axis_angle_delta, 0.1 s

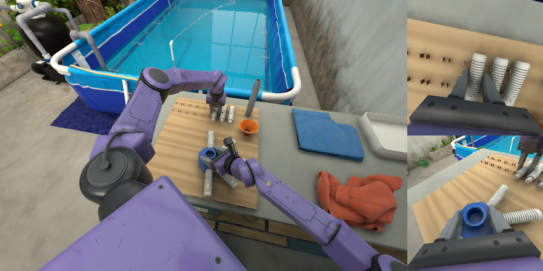R 356 292 95, 3 84 -55, 100 -3 0, 60. L 597 495 35, 8 6 -99, 57 -82 0, 34. Base. Head 47 53. Camera 101 55 678, 41 44 -80, 73 -68 0

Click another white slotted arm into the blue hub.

left position: 0.0 0.0 -0.2; rotation: 0.27 -0.93 -0.24 0.1
base: 0.0 0.0 0.0
head: -0.1 -0.1
